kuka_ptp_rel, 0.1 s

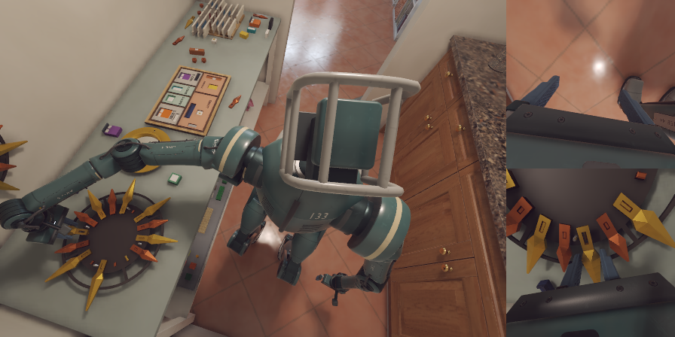R joints 78 65 -69 48 -102 95 48, 470 -617 865, -3 -2 -100, 91 41 -3, 33. L joints 9 28 -109 31 -142 2 -112, 95 375 295, -1 1 -100, 0 -100 -1, 110. Torso joints 307. Base. Camera 355 -25 1664, -44 -19 -88, -48 88 5

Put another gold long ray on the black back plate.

R: PTP_REL {A1 -0.08, A2 -0.09, A3 -0.03, A4 -0.30, A5 0.01, A6 -0.15, A7 -0.20}
R: GRIP(22.7)
